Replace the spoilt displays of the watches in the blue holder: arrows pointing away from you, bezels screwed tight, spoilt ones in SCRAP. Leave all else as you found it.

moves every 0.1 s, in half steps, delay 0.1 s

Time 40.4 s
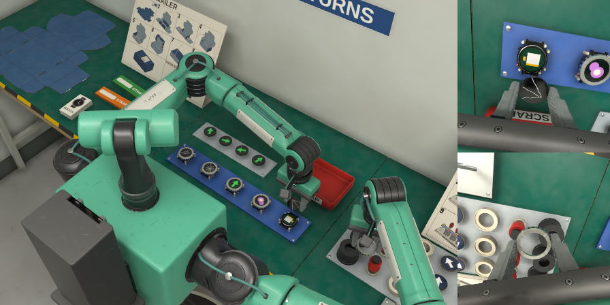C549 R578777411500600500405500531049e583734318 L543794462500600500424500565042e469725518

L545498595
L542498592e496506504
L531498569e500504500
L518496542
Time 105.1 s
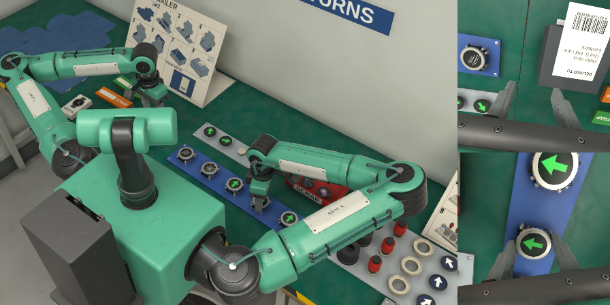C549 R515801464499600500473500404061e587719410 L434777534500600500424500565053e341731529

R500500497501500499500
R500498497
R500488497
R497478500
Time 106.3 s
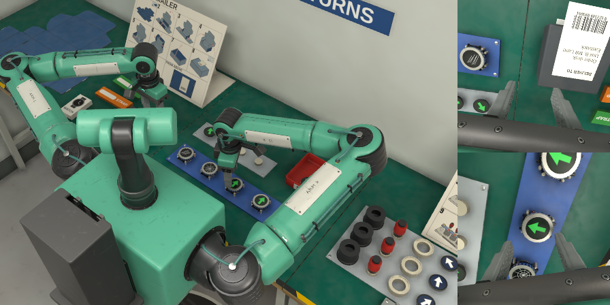C549 R488794487500600499478499402061e565716440 L434777534500600500424500565053e342731529

R428500558501496501500
R454500536
R482498516
hold
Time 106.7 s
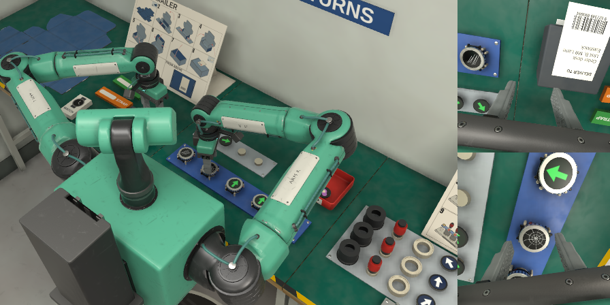C549 R477795496500600499480499402061e555717449 L434777534500600500424500565053e342731529

hold
R500498497
R500500497
R498506496501498499500
R498512496
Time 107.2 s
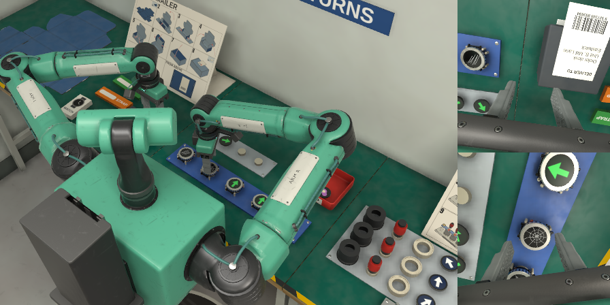C549 R477795496500600500480500402061e555717449 L434777534500600500424500565053e342731529

R498518496500498500500
R498522496500498500500
R498520496500498500500
R498514496
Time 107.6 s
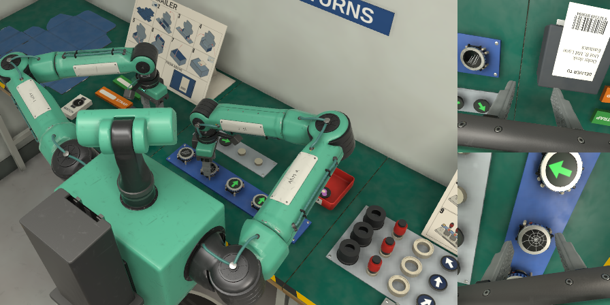C549 R477799496500600500482500402061e554719450 L434777534500600500424500565053e342731529

R500508497
hold
hold
R500498497500500500460
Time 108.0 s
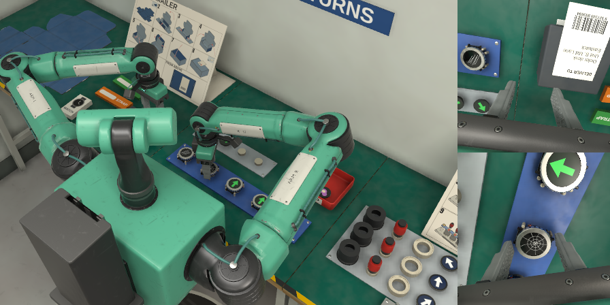C549 R476801496500600500482500402061e554720450 L434777534500600500424500565053e342731529

R500498497500500500460
R500498497500500500460
R501498499500500500490
R501498499501500501490
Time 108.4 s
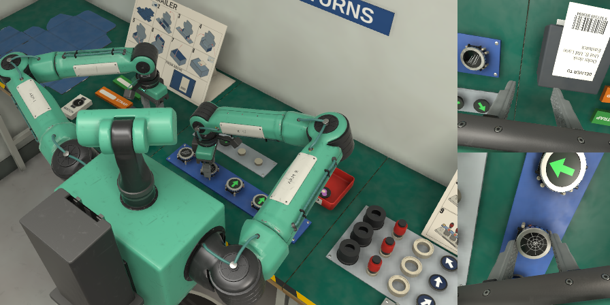C549 R476801496500600500482500402049e554720450 L434777534500600500424500565053e342731529

R500498497501500501490
R500498497
hold
hold
hold
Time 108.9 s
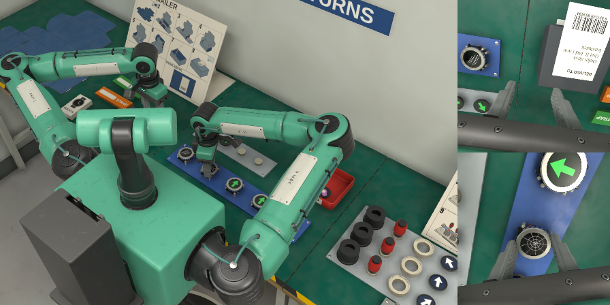C549 R476801496500600500482500402049e554720450 L434777534500600500424500565053e342731529

hold
R500498497500480500500
R500498497500458500500
R500498497500424500500
R500498497500394500500
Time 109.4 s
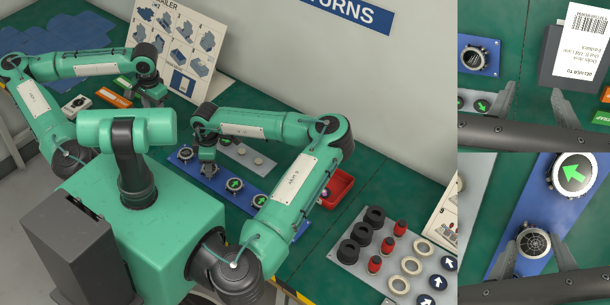C549 R476801496500600500512500401049e555722450 L434777534500600500424500565053e342731529

R500498497500380500500
R501498499500378500500
R501498499500378500500
R500500497501380501500
